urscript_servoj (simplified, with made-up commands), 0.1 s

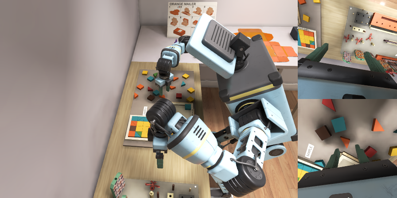R joints 111 38 -79 111 85 -96 -64, 472 -153 874, 0 1 -100, -69 -72 -1, 47. L joints 161 66 -100 93 108 -116 30, 451 435 1124, 0 0 -100, 0 100 0, 110. Torso joints 358. Base. Camera 418 873 1831, 11 -70 -70, -99 -11 -4
right: servoj([1.9339, 0.6717, -1.3849, 1.9415, 1.4817, -1.6818, -1.1220])
right: rq_move(146)
left: servoj([2.8021, 1.1541, -1.7402, 1.6200, 1.8902, -2.0228, 0.5166])
left: rq_move(0)
set_torso([0.358])
set_base([0.000, 0.000, 0.0000])

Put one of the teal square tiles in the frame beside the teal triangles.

right: servoj([1.9389, 0.6821, -1.3794, 1.8014, 1.4677, -1.6806, -1.2812])
